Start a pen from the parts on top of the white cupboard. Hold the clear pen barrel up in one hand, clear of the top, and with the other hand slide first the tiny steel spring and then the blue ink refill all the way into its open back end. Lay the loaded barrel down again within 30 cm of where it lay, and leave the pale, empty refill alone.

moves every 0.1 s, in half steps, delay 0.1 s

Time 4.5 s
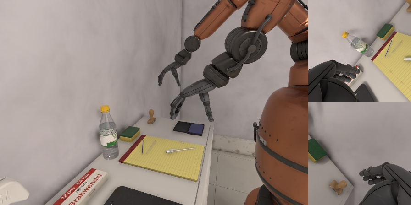C518 R517545459500600500407500537081t513490603i518589604m503590605r489590602e598450433 L526547360501600499593499463081t513510603i518411604m503411605r489410602e586436332

hold
Lm500501500
Li498500500m500516499r500509501
Li496500500m500537488r500536496
Li496500500m501547468r502554473
Li497500500m502536463r502544457
Lm501516473r502521462
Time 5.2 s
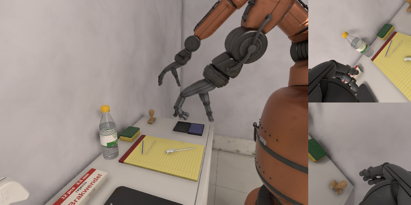C518 R517545459500600500407500536081t513490603i518589604m503590605r489590602e598450433 L526547360501600499593499463065t513510603i514411604m504455585r490457588e586436332

Lm501504488
Lm500501494
Lm500500496r500500496
Rm500499500 Lm500500497r500499496
Ri498500500m500484499r500491501
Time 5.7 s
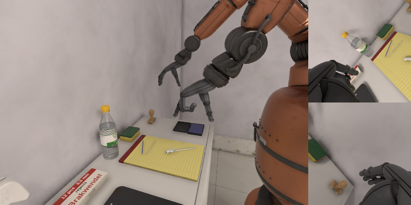C518 R517545459500600500407500536081t513490603i518589604m503590605r489590602e598450433 L526547360501600499593499463061t513511603i513411604m505463563r491467558e586436332

Ri496500500m500463488r500464495
Ri496500500m501453468r502446473
Ri497500500m502464463r502456456
Rm501484473r502480460
Rm501496488
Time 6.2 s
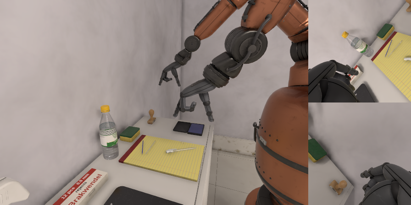C518 R517545459500600500407500537061t513490603i513589604m505538572r491534569e598450433 L526547360501600499593499463061t513511603i513411604m505463562r491466555e586436332

Rm500499494
Rt500501500i500499500m500500496r500500498 Lt500499500i500501500
R502510491500492500500t500508501i499491500m500500497r500500499 L502510510500506500500t500492501i499509500
R505526478500482500500t500512496i500487494 L504526527500518500500t500488496i500513494
R509546464500470500500t500515490i500485488 L504544545500530500500t500485490i500515488
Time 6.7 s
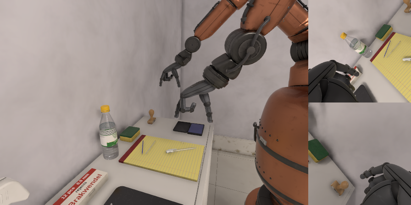C518 R518546457500600500405500533053t513494604i513582604m505537563r491534556e598450434 L527549362501600499592499460053t513506604i512417604m505463562r491466555e585437332

R512562451500458500500t500513487i501489488 L506558559500540500500t500487487i501511488
R515570445500452500500t500510490i500490493 L506566568502546501500t500489490i500510493
R514570442499452502500t501511495i501490498 L507568570502548501500t501489495i501510498
R516570440497452500500t501510498i501490499 L507568570500548500500t501490498i501511499
R514570442498450499500t501512499i501489499 L508568569500546500500t501490499i501506499
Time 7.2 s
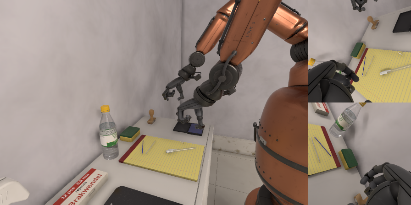C518 R521564443500600501400500493023t513514591i514563592m505537562r491534556e595457447 L528566378500600499569499427023t513486591i513437592m505463562r491466555e569449334

R513572443500450500500i501495500 L510570570502546501500t500494500i500503500
R514572442499452502500i501495500 L508568569502546501500t500498499i501506498m500500499r500500499
R512560451497460500500t500504500 L506572568500546500500t500502500i500502500m501500500r501500500
R508540465498472499500t500499499i501492497m500500499r500500499 L507576563500544500500t500499500i500501500m500500501
R505522481500484500500t500498500i500499500m501500500 L506570546502532501500t500496499i500504499m499500500
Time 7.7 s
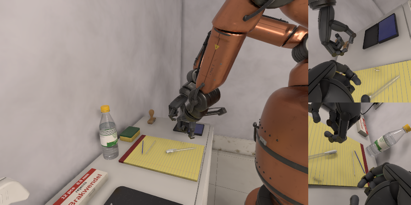C518 R524582429500600500412500453008t514525591i515554592m505537562r491534556e590475460 L530585397500600499531499405013t514480590i515445591m506463562r492466555e553470337

R504508493t500501499i500496499m501500500 L503554521502516501500t501487495i502513494m500500498r500500498
Rt502512495i502491495m500500498r500500498 L502532507t500497499i500503499m500500499r499500500
Rt500503499i500498499m499500500r501500500 Lt500503501i499495502m500500501
Rt500499501i499505502r500500501
R500500500 Lm500500501r500500501
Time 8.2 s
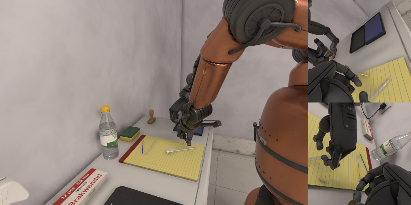C518 R525584427500600500414500449000t515530588i516546589m505537561r492534554e589478462 L531595402499600500520500402007t514475589i515447591m505464562r491466555e547485337

Rt500497502m500500501 Lt500501501
hold
L501500498
L501504498501502498500
L500508497
L500510497
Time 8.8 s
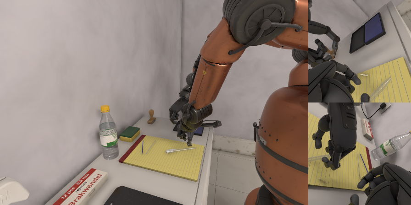C518 R525584427500600500414500449007t515526591i515553592m505537562r491534556e589479462 L531596402500600500520500402011t514477591i514444591m505464562r491466556e547486336

L500510500
L500510500
L501510498
L501510498
L501508498
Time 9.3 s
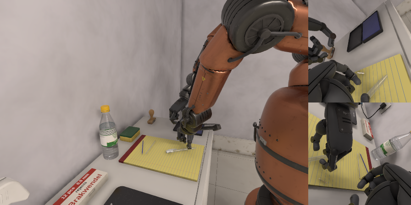C518 R525584427500600500414500449007t515526591i515553592m505537562r491534556e589479462 L531599402500600500520500402011t514477591i514444591m505464562r491466556e546489336

L501508498
L500510497
L498510499
L500510500
L502510501
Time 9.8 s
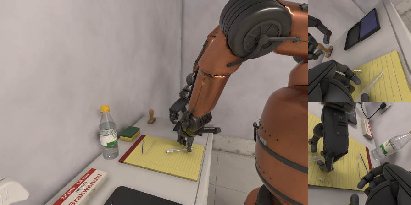C518 R525584427500600500414500449007t515526591i515553592m505537562r491534556e589479462 L531601401500600500520500402011t514477591i514444591m505464562r491466556e546491336

L500508500
L500508500
L501510498
L501510498
L500498500
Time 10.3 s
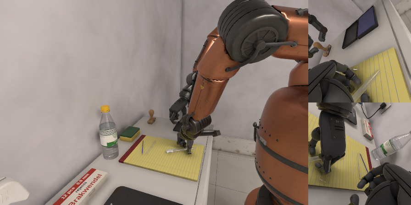C518 R525584427500600500414500449007t515526591i515553592m505537562r491534556e589479462 L531604401500600501520501402010t514477590i514444591m505464562r491466556e545493337

hold
hold
hold
hold
hold
L501500498t501495500i501505500
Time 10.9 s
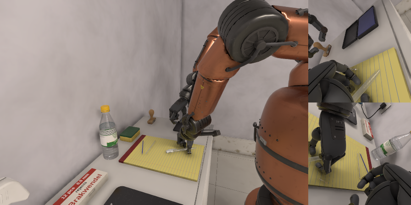C518 R525584427500600500414500449007t515526591i515553592m505537562r491534556e589479462 L531604401500600500520500402011t514477591i514444591m505464562r491466556e545493337

hold
Li500505500
Lt500498500i500505500
hold
L502502501
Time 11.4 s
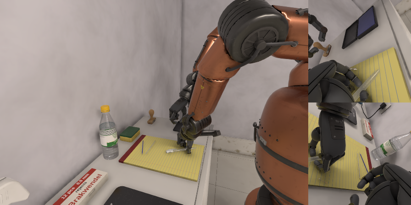C518 R525584427500600500414500449007t515526591i515553592m505537562r491534556e589479462 L531604401500600500520500402002t515472591i515450592m505464562r491466556e545493337

Lt500501499
Lt500499499i501503499m500500498r500500498
Lm500500497
Lt500498499i500503499r500500497
Lt500498499i500503499m500500497
Lr500500498
Lt500498499m500500497r500500498
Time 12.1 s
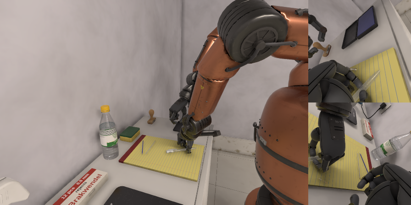C518 R525584427500600500414500449007t515526591i515553592m505537562r491534556e589479462 L531604401500600500520500402000t515472590i516453591m505463559r492466553e545493337

Lr500500498
L498494499r500499498
L500486500
L500478500
R501504496499496502500 L500470500499502502500t500497500m500499499
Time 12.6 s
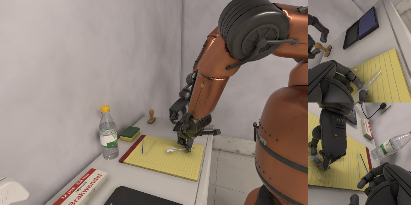C518 R525584427500600500414500449007t515526591i515553592m505537562r491534556e589479462 L531602401500600500520500402000t515471589i516454591m505464556r491465550e546492337

R497526482497478510500 L495456493499504507500
R497550466496462515500 L492446488497506516500
R510560454500460503500 L484442476496512530500i500503499
R521556453506466489500 L476442467496516543500
R518532468505480491500 L472444459496518546500m500500501
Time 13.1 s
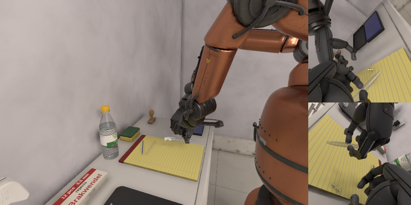C518 R526595419497600499430497429007t515526591i515553592m505537562r491534556e588493469 L527589397483599499512501401000t515471590i516454591m505463555r491465550e549478340

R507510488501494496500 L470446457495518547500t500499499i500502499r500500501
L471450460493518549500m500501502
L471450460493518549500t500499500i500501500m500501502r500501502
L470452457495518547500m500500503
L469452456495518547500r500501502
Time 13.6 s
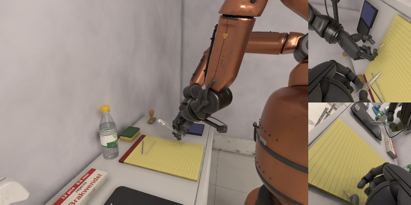C518 R527597417500600500434500425007t515526591i515553592m505537562r491534556e587498467 L518574386442581501495498400000t514471590i516454592m505464557r492466551e556463344

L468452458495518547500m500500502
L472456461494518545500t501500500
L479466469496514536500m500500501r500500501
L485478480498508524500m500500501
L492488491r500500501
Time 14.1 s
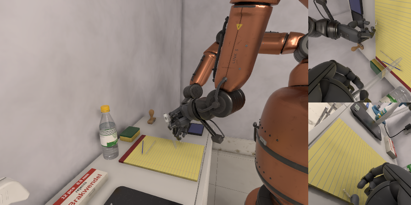C518 R527597417500600500434500425007t515526591i515553592m505537562r491534556e587498467 L510563377416553509482489402000t515471591i515454592m505463560r492466553e559459339

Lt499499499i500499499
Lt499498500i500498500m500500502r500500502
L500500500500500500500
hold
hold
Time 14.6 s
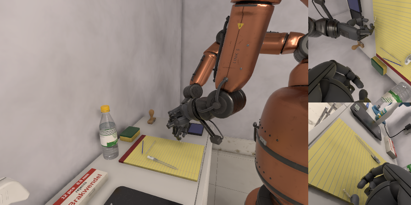C518 R527597417500600500434500425007t515526591i515553592m505537562r491534556e587498467 L509562376415551510482488402000t514470591i516453592m506464562r492466555e559459339

L502508501496504489500t500503500i499496500
L502520501493508476500t500508500i499492500
L499530502491512467500
L499538502488514459500
L499542502486514454500
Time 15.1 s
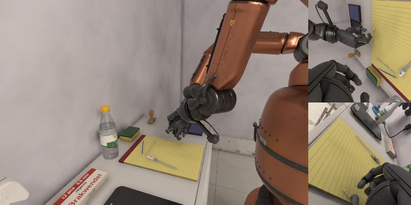C518 R527597417500600500434500425007t515526591i515553592m505537562r491534556e587498467 L509567376427567512473488405009t514476591i515445592m506464562r492466555e559459338

L497542500486514454500
L496544502487514453500e474536554
L497544503485516452500
L499544504485516452500
L500546503485514452500
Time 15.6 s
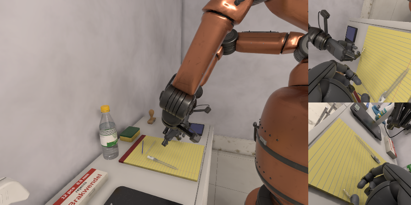C518 R527597417500600500434500425007t515526591i515553592m505537562r491534556e587497467 L509580377463593509455491411011t514477591i515444592m505464562r492466555e553468348

L499550502484514453500
L499554502486514457500
L500550503491510470500
L500542500496504486500
L501524498498500496500
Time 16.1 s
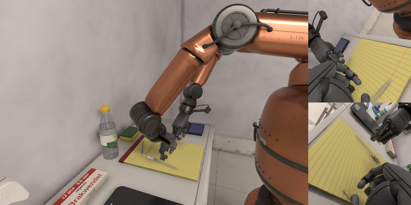C518 R527597417500600500434500425007t515526591i515553592m505537562r491534556e587498467 L510594377499600500443500418011t514477591i515444592m505464562r492466555e546492360

hold
hold
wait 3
L498498499
hold
hold
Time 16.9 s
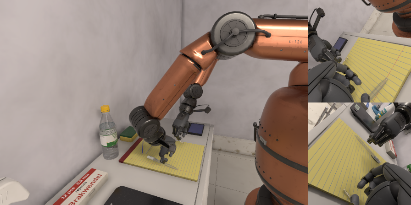C518 R527597417500600500434500425007t515526591i515553592m505537562r491534556e587498467 L510596377500600500443500418011t514477591i515444592m506464562r492466555e546496360

hold
L500500500
L499506502
L499510502
L499510502
L500508500
L499508502
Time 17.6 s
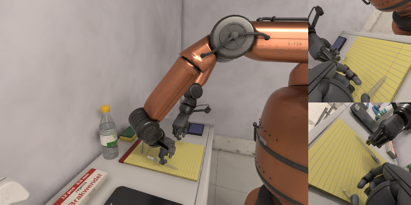C518 R527597417500600500434500425007t515526591i515553592m505537562r491534556e587498467 L510597377500600500443500418011t514477591i515444592m505464562r492466555e546498360

L499510502
L499510502
L499510502
L500510503
L502510501
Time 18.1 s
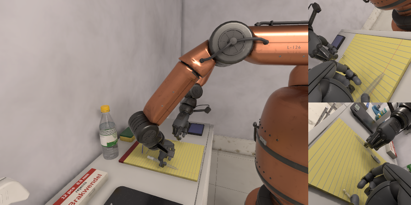C518 R527597417500600500434500425007t515526591i515553592m505537562r491534556e587498467 L509600378500600500443500418011t514477591i515444592m505464562r492466555e545501360

L500508500
L500508500
L501510498
L501510498
L500510500
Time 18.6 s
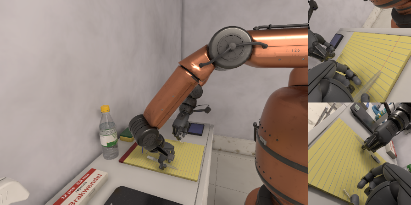C518 R527597417500600500434500425007t515526591i515553592m505537562r491534556e587498467 L509603378500600500443500418011t514477591i515444592m505464562r492466555e545503360

L500510500
L501498498
Li500499501
hold
hold
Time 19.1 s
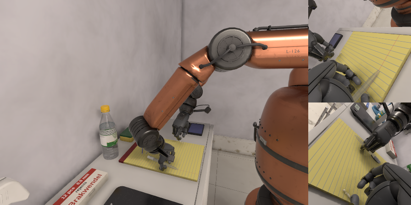C518 R527597417500600500434500425007t515526591i515553592m505537562r491534556e587498467 L509604378500600500443500418011t515477590i515444592m505464562r492466555e545504360

Li499499500
hold
Lt500495500i500505500
hold
hold
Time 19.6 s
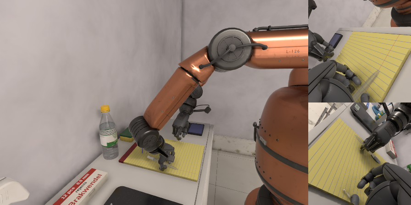C518 R527597417500600500434500425007t515526591i515553592m505537562r491534556e587498467 L509604378500600500443500418008t515475591i515446592m506464562r492466555e545504360

Lt500498500i501505500
hold
Lt500502500i500501500
Lt500500499i500502499m500500499r500500499
L500500500t500498499i500503499m500500497r500500497
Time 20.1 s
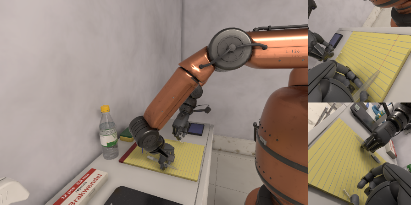C518 R527597417500600500434500425007t515526591i515553592m505537562r491534556e587498467 L509604378500600500443500418003t515473591i515451592m506464562r492466555e545504360

hold
L500502500t500497499i500503499m500500497
Lm500500497r500500498
L500502500r500500498
Lm500500498
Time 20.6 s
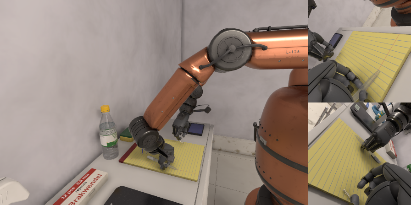C518 R527597417500600500434500425007t515526591i515553592m505537562r491534556e587498467 L509604378500600500443500418000t515471590i516454591m506463558r492466552e545504360

Lr500499498
hold
hold
L500496500
L500490500
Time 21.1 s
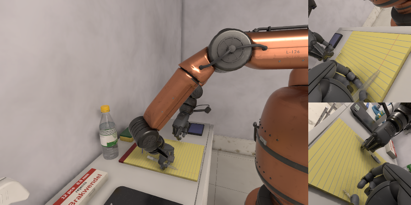C518 R527597417500600500434500425007t515526591i515553592m505537562r491534556e587498467 L509604378500600500443500418000t515471590i516454591m506464556r491465549e545504360

L500480500
L503472500
L503458500502498507500
L501446498506496515500
L504440498508492528500
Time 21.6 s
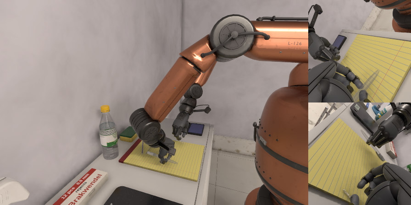C518 R527597417500600500434500425007t515526591i515553592m505537562r491534556e587498467 L509596378496600501444499417000t514471590i516454591m506464556r491465549e546497360

L505440497512488539500
L505442497514486546500
L507446495514484546500
L507450495514484546500
L505450497514486546500
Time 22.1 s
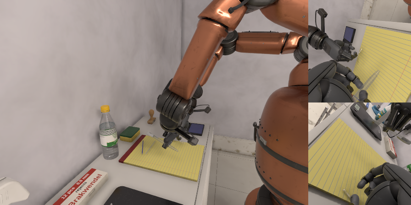C518 R527597417500600500434500425007t515526591i515553592m505537562r491534556e587498467 L509581377459591510457490410000t514471590i516454591m506464556r491465549e552471350

L507450495514486546500
L507450495514486546500
L505452497514486546500
L501454498513486544500
L499464494509488536500
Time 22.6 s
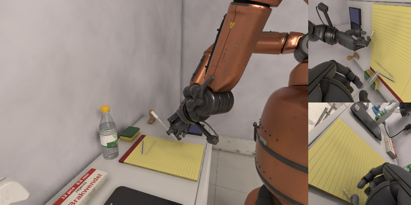C518 R527597417500600500434500425007t515526591i515553592m505537562r491534556e587498467 L510567377424564512475489404000t514471590i516454591m506464556r491465549e559461333

L499476494505492525500
L500488497503496513500
L500496500501498506500
hold
hold
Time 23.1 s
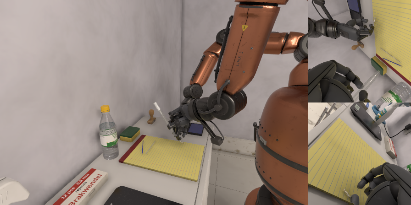C518 R527597417500600500434500425007t515526591i515553592m505537562r491534556e587498467 L509562376414551510482488402000t514471590i516454591m506464556r491465549e559460333

hold
hold
L502500501
hold
L502500501
L502500501
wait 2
R500502500
R497506500500502500500
R496508499
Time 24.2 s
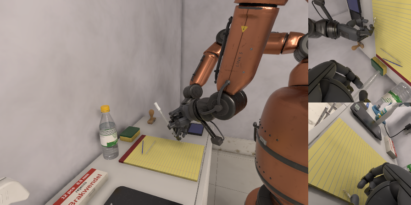C518 R527598417500600500434500425007t515526591i515553592m505537562r491534556e587498467 L510562376414551510482488402000t514471590i516454591m506464556r491465549e559460334

R497510497
R497510497
R497510500
R497510500
R498510499
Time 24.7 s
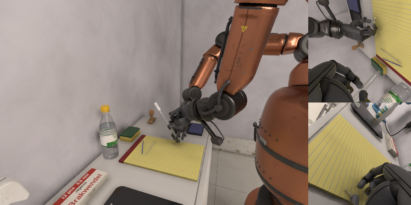C518 R526601416500600500433500426007t515526591i515553592m505537562r491534556e586500466 L510562376414551510482488402000t514471590i516454591m506464556r492465549e559460334

R500508500
R500508500
R500510500
R500510500
R502510501
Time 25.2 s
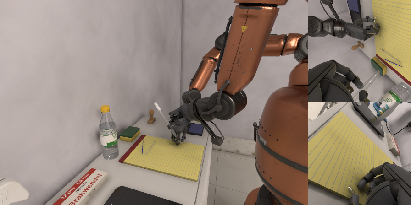C518 R526603416500600500433500426006t515526590i515553591m505537562r491534556e586503466 L510562376414551510482488402000t514471590i516454591m506464556r492465549e559460334

R502498501
hold
hold
R501500498
hold
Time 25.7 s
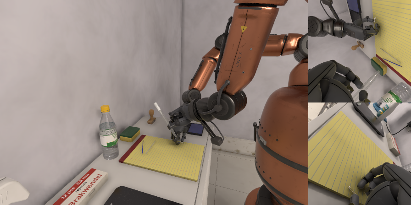C518 R526603416500600500433500426007t515526590i515553591m505537562r491534556e586503466 L509562376414551510482488402000t514471590i516454591m506464556r491465549e559460334

hold
Rt500506500i501495500
hold
hold
Rt500503500i500495500 Lt501497499i500503499
hold
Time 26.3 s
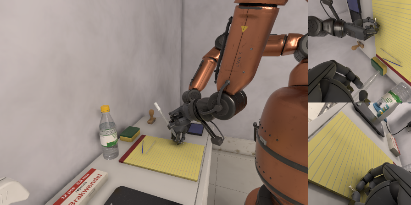C518 R526603416500600500433500425000t515531591i516548591m505537562r491534556e586503466 L510562376414551510482488402000t514471590i516454591m506464556r491465549e559460334

Rt500502500i500496500
Rt500503500i501496500
Rt500504500i500499500
R502502501t500501499i500499499
Rt500503497i500497497m500500497r500500498
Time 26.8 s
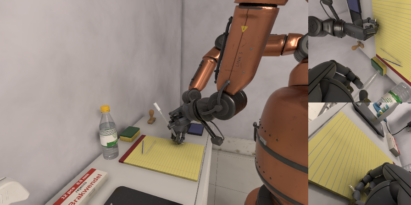C518 R526603416500600500433500425000t515533591i516545592m505537562r491534556e586503466 L510562376414551510482488402000t515471590i516454591m506464556r491465549e559460334

R500502500 Lt501498500
Rt501504498i501495498r500500497
Ri501496499m500500497 Lr500500501
R500502500r500500498 Lt500498499i500502499
Rm500500497r500500498 Lm500500501
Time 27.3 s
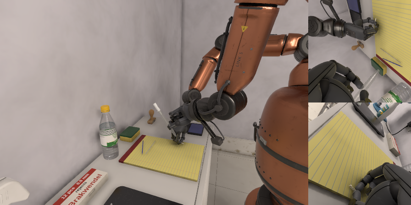C518 R526603416500600500433500426000t515533590i516544591m505537558r491534552e586503466 L510562376414551510482488402000t515472591i516454591m506464556r491465550e559460334

Li500501500m500500502r500500501
Rm500500497r500500498
Lt500499500m500500502r500500502
hold
Ri500496498m500501499r500501499 Lr500501502
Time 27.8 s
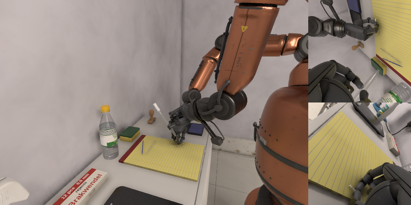C518 R526603416500600500433500426000t515533590i516544591m505537555r491534550e586503466 L510562376414551510482488402000t515472591i516454592m506464558r491465552e559460334

Lm500500501
R502498501 Lm500500502
R502494501 Lr500500501
R500484500r500501499
R498476499 Li500501500
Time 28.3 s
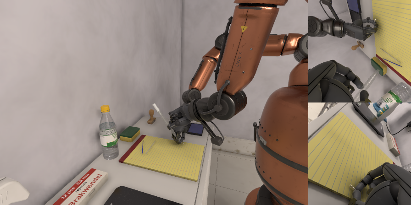C518 R526602416500600500433500425000t515533590i516544592m505538554r491535549e586503466 L509562376414551510482488402001t515472591i516454592m506464560r492466554e559460334

R497462497500500503500
R495446493502498507500
R486428486507494516500 Li500501499
R475412474511488527500
R467402468515486536500
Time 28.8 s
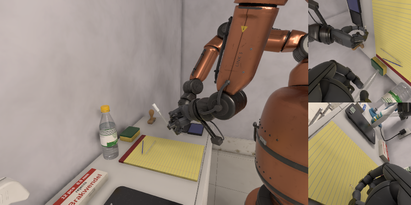C518 R523588414491600504436497423000t515533590i516544592m505538554r491536548e586491464 L509562376414551510482488402001t515472591i515453592m506464560r491466554e559460334

R464400465517486540500
R462400464515486541500
R462400464515484541500
R459404461518486538500
R456410453520488532500
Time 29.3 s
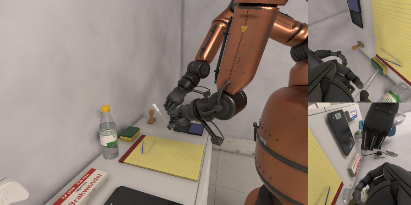C518 R512561405454588514451487414000t515533590i516544592m505538554r491536548e588467446 L510562376414551510482488402001t515472591i515453592m506464560r491466554e559460334

R449418442524492525500
R447430433527498517500
R445436426530502514500
R444440420530502514500
R461460431525500510500
